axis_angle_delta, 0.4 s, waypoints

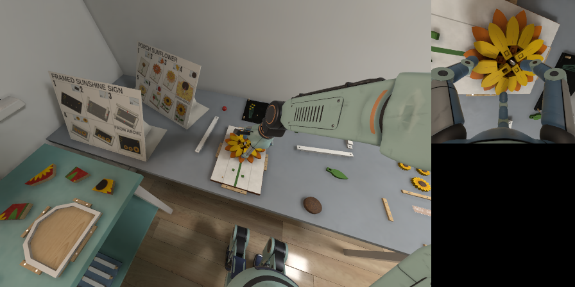R 425 200 63, 21 20 -96, 95 -27 15, 86, tips 0 -56 147, 36 21 146, -47 28 147. Base. Camera 58 233 574, 53 18 -83, 32 -95 0

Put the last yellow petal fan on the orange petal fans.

position: 0.0 0.0 -0.9; gripper: 7.1; thumb: 0.0 0.7 0.0; index: 0.1 0.0 0.0; middle: 0.7 -0.9 0.0
